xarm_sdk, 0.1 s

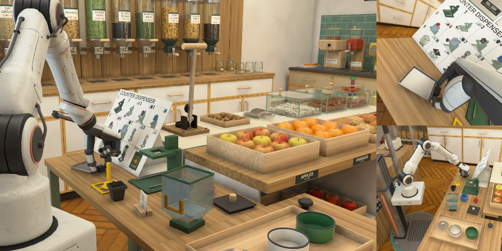R 638 386 27, -1 1 -100, 100 7 0, 24, tips 21 35 177, 22 99 178, 9 62 106, -14 57 94, -30 56 85. Base. Camera -333 -707 515, 79 57 -23, 58 -81 1
arm.set_servo_cartesian([637.7, 386.3, 27.1, -179.7, -0.5, 94.0])
arm.set_gripper_position(148)
arm.move_thumb(21.4, 35.3, 176.7)
arm.move_index(21.9, 99.0, 178.1)
arm.move_middle(8.7, 61.6, 105.6)
arm.move_ring(-14.0, 57.2, 93.9)
arm.move_little(-30.0, 55.8, 84.9)
base.move(0.0, 0.0, 0.0)

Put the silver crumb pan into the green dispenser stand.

arm.set_servo_cartesian([638.1, 386.7, 25.4, -179.9, -0.5, 94.1])
arm.set_gripper_position(112)
arm.move_thumb(21.4, 39.3, 176.7)
arm.move_index(20.9, 94.1, 178.1)
arm.move_middle(8.6, 62.2, 105.7)
arm.move_ring(-14.1, 57.5, 94.1)
arm.move_little(-30.3, 56.0, 84.9)
base.move(0.1, 0.1, 0.0)
